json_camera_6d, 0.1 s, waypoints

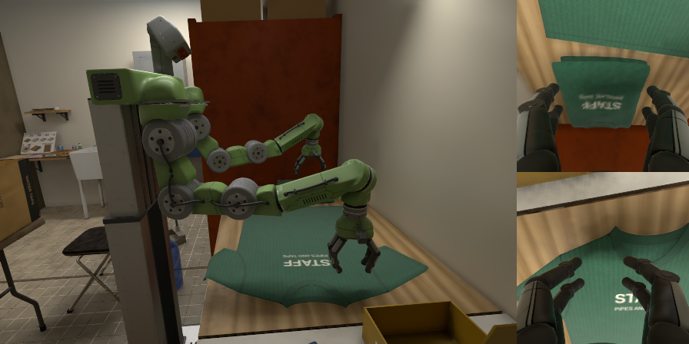R 259 256 743, 4 97 25, -100 2 8, 60, tips 18 -38 147, 18 38 147, -18 38 147, -18 -38 147. L 265 -8 1379, 3 87 49, -100 6 -4, 126, tips 18 72 147, 18 -72 147, -18 -72 147, -18 72 147. Base. Camera 533, -5 -97 -25
{"right": {"position": [0.259, 0.256, 0.743], "rotation": [-0.068, 0.257, -0.964, -0.997, 0.024, 0.077], "gripper": 0.060, "thumb": [0.018, -0.038, 0.147], "index": [0.018, 0.038, 0.147], "middle": [-0.018, 0.038, 0.147], "ring": [-0.018, -0.038, 0.147]}, "left": {"position": [0.265, -0.008, 1.379], "rotation": [0.065, 0.484, -0.873, -0.997, 0.057, -0.042], "gripper": 0.126, "thumb": [0.018, 0.072, 0.147], "index": [0.018, -0.072, 0.147], "middle": [-0.018, -0.072, 0.147], "ring": [-0.018, 0.072, 0.147]}, "base": [0.000, 0.000, 0.000]}

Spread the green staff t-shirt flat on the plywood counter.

{"right": {"position": [0.262, 0.260, 0.745], "rotation": [-0.083, 0.257, -0.963, -0.995, 0.025, 0.092], "gripper": 0.060, "thumb": [0.018, -0.037, 0.147], "index": [0.018, 0.039, 0.147], "middle": [-0.018, 0.039, 0.146], "ring": [-0.018, -0.039, 0.147]}, "left": {"position": [0.271, 0.001, 1.372], "rotation": [0.064, 0.488, -0.870, -0.998, 0.056, -0.042], "gripper": 0.125, "thumb": [0.018, 0.070, 0.148], "index": [0.018, -0.068, 0.148], "middle": [-0.018, -0.068, 0.148], "ring": [-0.018, 0.068, 0.148]}, "base": [0.000, 0.000, 0.000]}
